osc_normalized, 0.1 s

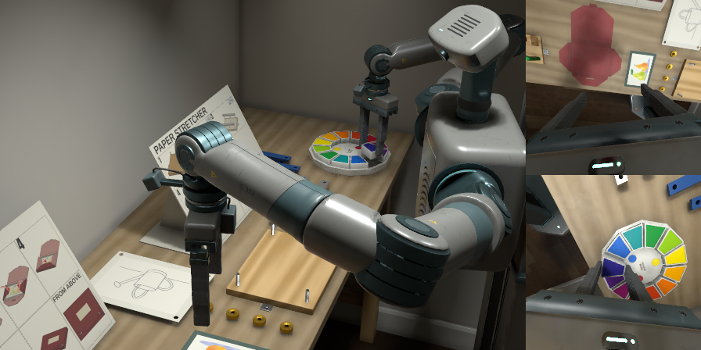R 201 -582 69, 0 0 -100, 70 -72 0, 53. L 515 423 279, 0 0 -100, 0 -100 0, 128. Base. Camera 347 1451 1052, 7 -88 -47, -100 -9 2

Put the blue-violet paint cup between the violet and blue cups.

[0.000, 0.000, -0.046, 0.000, 0.000, 0.000, 0.24, 0.000, 0.000, 0.000, 0.000, 0.000, 0.000, -1.00, 0.000, 0.000, 0.000]
